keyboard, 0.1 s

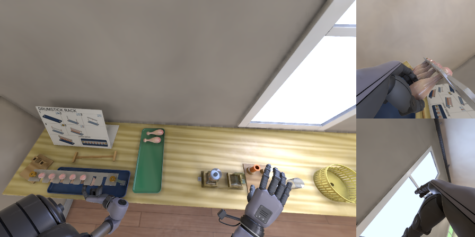R 296 524 78, 53 45 71, 25 -89 38, 96, tips 15 -12 123, 26 105 124, 5 106 125, -16 106 122, -40 102 103. L -485 837 111, -46 4 89, 89 2 46, 38, tips 14 -20 124, 23 -73 126, 5 -72 125, -12 -43 56, -28 -40 51. Base. Camera 938, 0 84 54, 100 0 0

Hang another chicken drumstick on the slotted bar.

L> x1 thumb -1 12 2 index 1 -6 1 middle 0 -4 1
